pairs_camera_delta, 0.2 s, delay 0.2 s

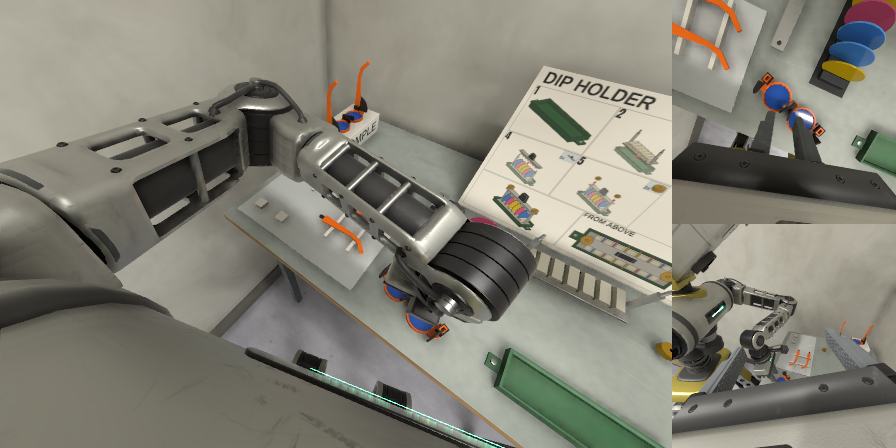R 309 -66 114, -92 -14 35, 27 -89 36, 110. L 128 108 390, 7 34 94, 89 40 -21, 26. Base. Head 19 54. Camera 462, 0 -58 -81

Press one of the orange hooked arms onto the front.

R: position x=+0 y=+0 z=+0 | L: position x=-21 y=-27 z=+18 rotation rx=+1.3 ry=-12.0 rz=-12.1 | head pan=+0.0 tilt=-0.1
